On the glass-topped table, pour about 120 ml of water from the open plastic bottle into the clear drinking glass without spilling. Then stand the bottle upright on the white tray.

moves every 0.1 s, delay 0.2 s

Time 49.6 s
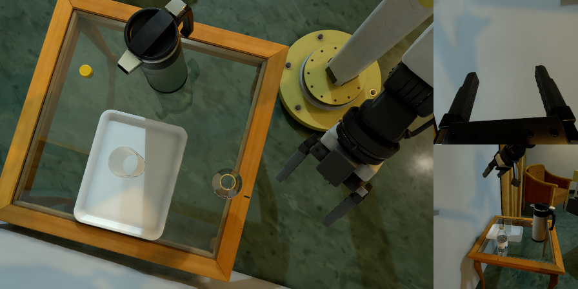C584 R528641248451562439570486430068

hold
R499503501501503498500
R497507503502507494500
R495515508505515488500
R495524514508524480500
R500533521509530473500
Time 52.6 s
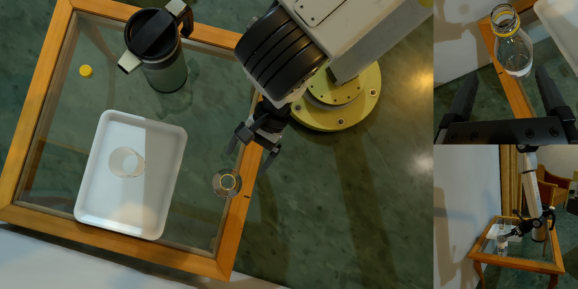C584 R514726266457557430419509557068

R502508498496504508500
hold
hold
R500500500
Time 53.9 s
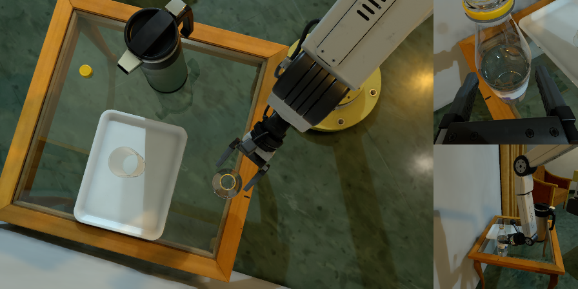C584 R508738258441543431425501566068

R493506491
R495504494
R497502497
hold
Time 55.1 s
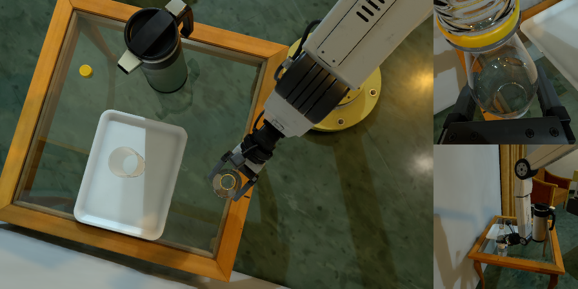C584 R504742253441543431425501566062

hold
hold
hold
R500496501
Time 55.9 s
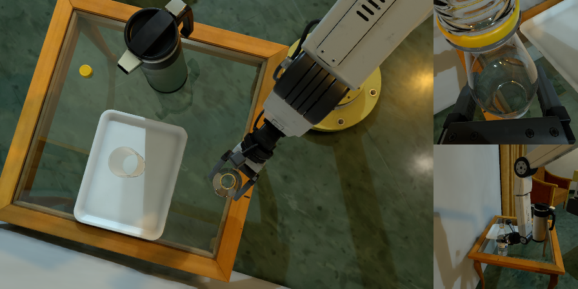C584 R504740253441543432425502566061

R483483496492505492500
R477488495490507490500
R474493495489509488500
R472495494488509487500
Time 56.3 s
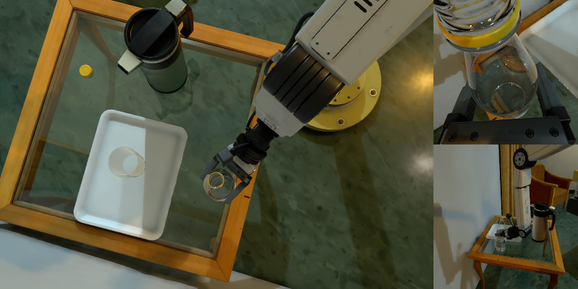C584 R498733252441543432430514570061

R471498494488509487500
R472500494489509487500
R472502495489509487500
R472503495488509487500
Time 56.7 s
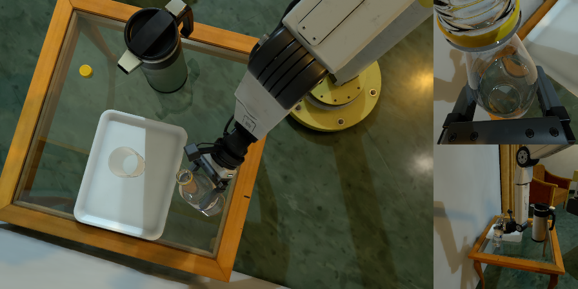C584 R486731249440543432444538574061

R472505495488509487500
R472506494488509486500
R473508494488509486500
R474510495488509487500
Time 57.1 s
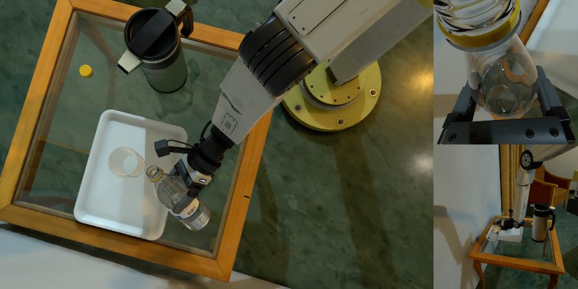C584 R474733247439543433463559572061

R476511495488508487500
R482510495487507487500
R488508495487505488500
R495506495488502490500
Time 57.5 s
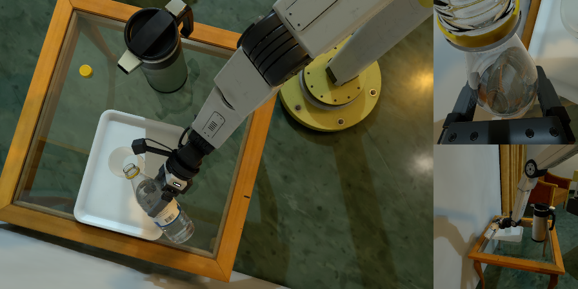C584 R464738244439543433485576563061

R499504496489501492500
R502502498492500494500
R502501498494500497500
hold
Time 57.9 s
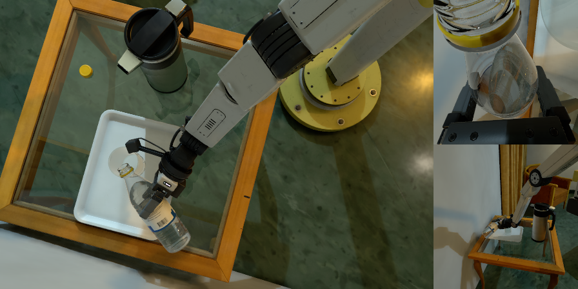C584 R462741243442540429498587550062

R501500500498500499500
hold
hold
R499497500496500497500
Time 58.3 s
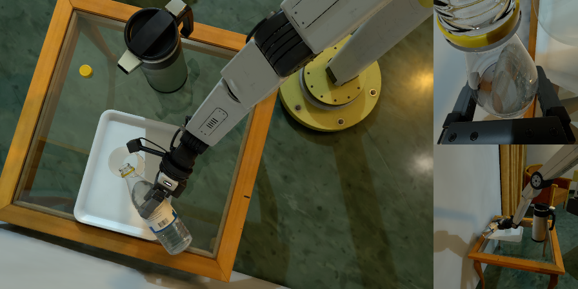C584 R462741242443538427499588547062

R500494500493500495500
R500491500490500493500
R501489498488500492500
R501488498487500491500
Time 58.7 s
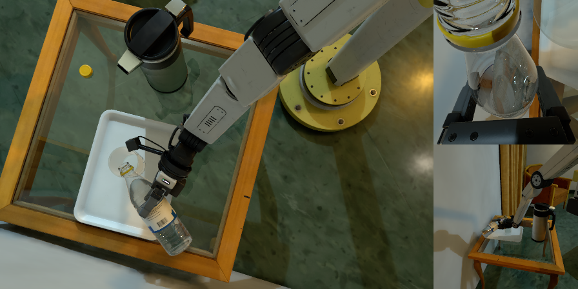C584 R462739242445536425504591541062

R501487499487500492500
R500488500489500494500
R500492500493500496500
R500495500495500497500
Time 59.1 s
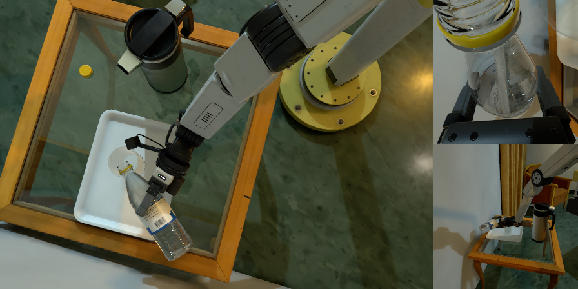C584 R463734242449528419515596524062

R500496500497500498500
R500497500498500499500
hold
R501499500499500499500
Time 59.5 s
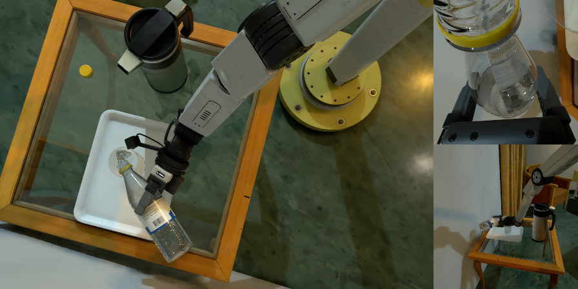C584 R462733242450525417518597519062

hold
hold
hold
hold
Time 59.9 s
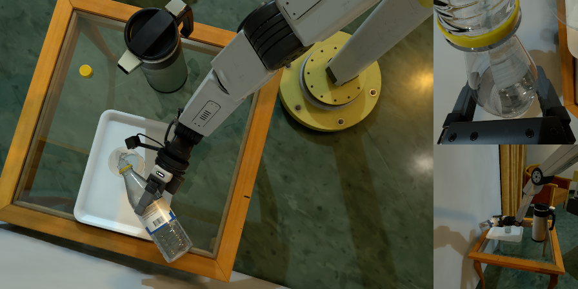C584 R463732242450525417519597518062

hold
hold
hold
hold
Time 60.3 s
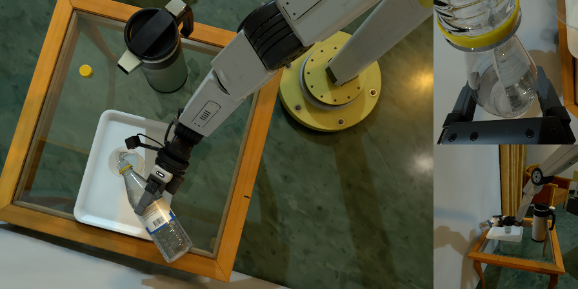C584 R463732242450525417519597518062

hold
hold
hold
hold
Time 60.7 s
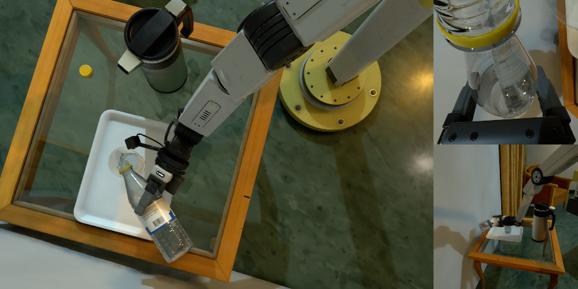C584 R463732242450525417519597518062

hold
hold
hold
hold
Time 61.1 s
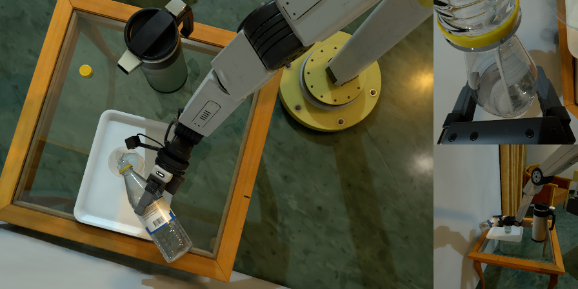C584 R463732242450525417519597518062

hold
hold
hold
hold
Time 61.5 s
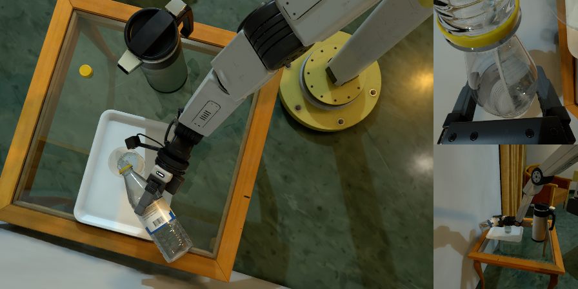C584 R463732242450525417519597518062

hold
hold
hold
hold
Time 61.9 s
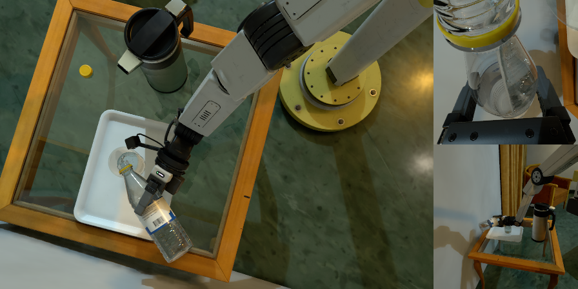C584 R463732242450525417519597518061

hold
R500500500500500500500
R500502500502500501500
R500504500504500503500
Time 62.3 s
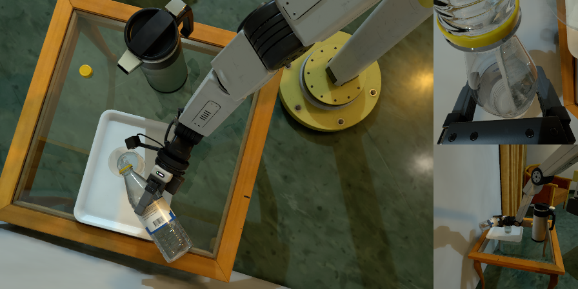C584 R463732242450525417519597518061

R500508501507500505500
R500512501511500507500
R501512503514500509500
R502510505515500511500
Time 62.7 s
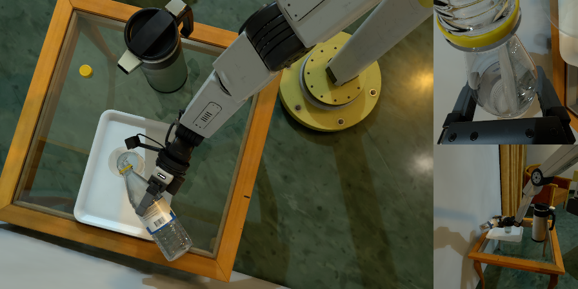C584 R463735242449529419514596526061

R506506509515499511500
R511502513514499511500
R512497515513498511500
R513496516514498511500
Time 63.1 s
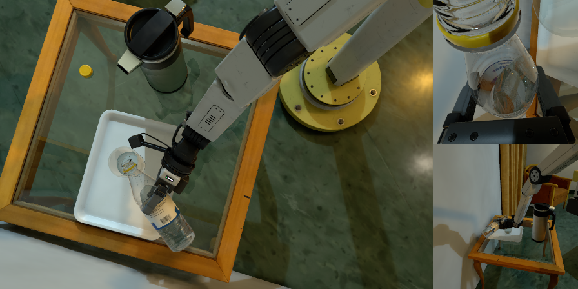C584 R464739245444538427498588547061

R511495518514498511500
R510495518514498511500
R507496518514498511500
R506496518514498512500
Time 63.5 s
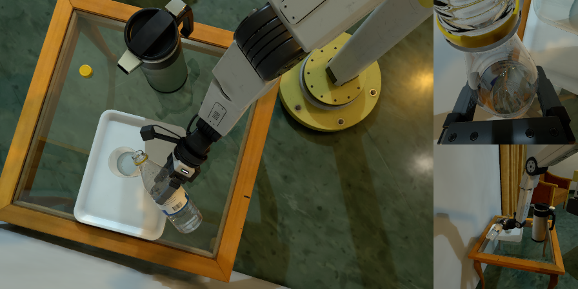C584 R469737252439543434483575564061

R504496519514498512500
R501496519514498511500
R499497519514498511500
R497497519514498511500
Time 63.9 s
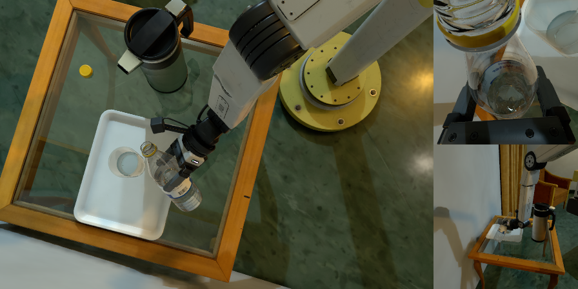C584 R472736260433546442470555578061

R495497520514498511500
R493497520514498512500
R491498520514498512500
R490499520514498511500
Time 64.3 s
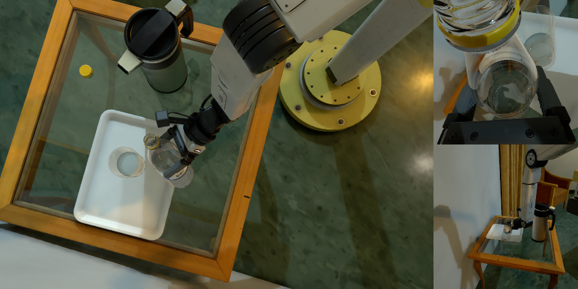C584 R470735268427546449460531586061

R489501518513499510500
R491503515510499508500
R494508510507499505500
R495511506504500503500
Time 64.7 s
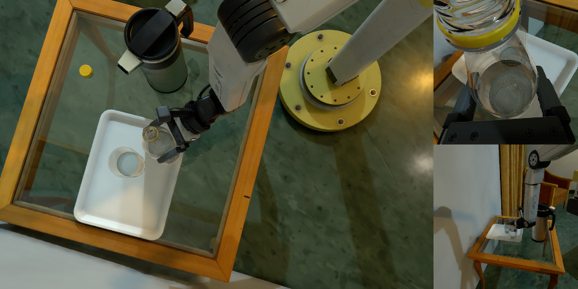C584 R466735276421543456455507589061

R499512502
R500510501500500501500
R500506500
R500503500
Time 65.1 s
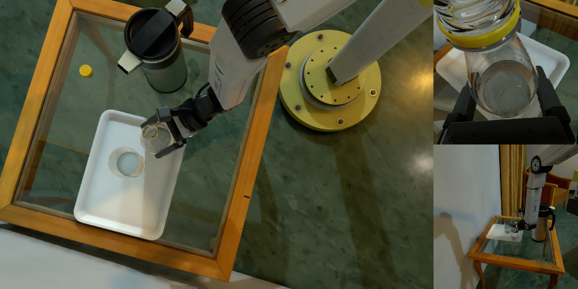C584 R464740278420542458454501589061

hold
hold
hold
hold
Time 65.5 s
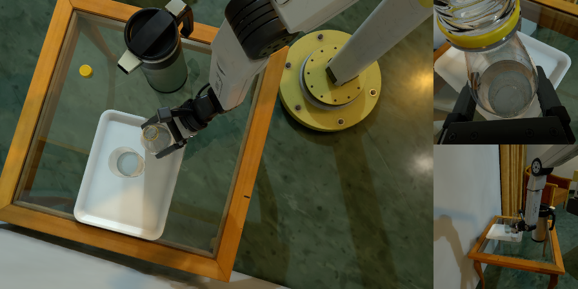C584 R464741278419542458454500589061

hold
hold
hold
hold
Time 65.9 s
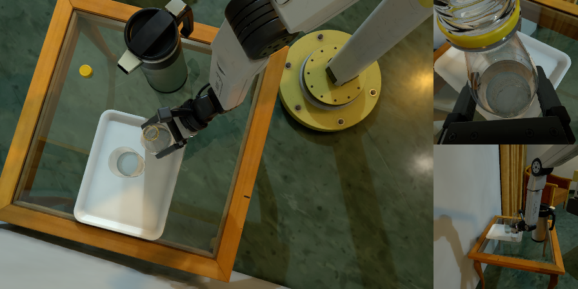C584 R464741278419542458454500589061

hold
hold
hold
R500497500
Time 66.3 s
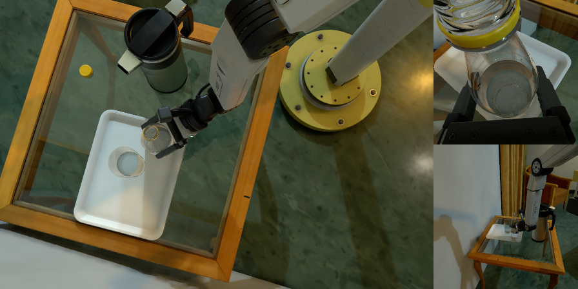C584 R464741278419542458454500589061

R501492500
R501485497499500499500
R503484494497500498500
R506487489493501495500
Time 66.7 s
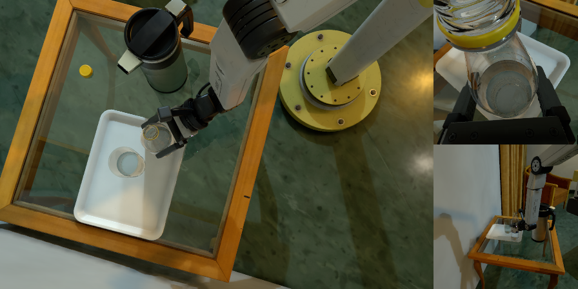C584 R464739278420542458454501589061

R510492484490502492500
R511497480488502490500
R511501477486502489500
R509503477485503489500
